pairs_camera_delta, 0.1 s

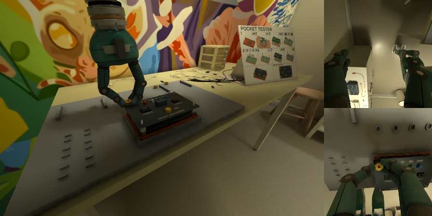R -88 -21 290, 4 84 54, 85 -31 42, 9, tips 0 -13 145, 12 13 146, -12 12 147. L -557 -79 -218, 0 86 51, 86 -27 44, 126, tips 0 75 145, 12 -74 147, -12 -74 147. Base. Head -31 31. Camera 206, 0 -86 -51

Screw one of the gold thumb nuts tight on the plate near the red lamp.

R: position x=+0 y=+0 z=+1 rotation rx=+0.0 ry=+24.8 rz=+14.9 grip=-9 thumb thumb_x=+0 thumb_y=+11 thumb_z=-5 index index_x=+0 index_y=-9 index_z=-4 middle middle_x=+0 middle_y=-9 middle_z=-3 | L: position x=+0 y=+0 z=+0 | base forward=+0 left=+0 turn_left=+0.0 | head pan=+0.1 tilt=+0.0
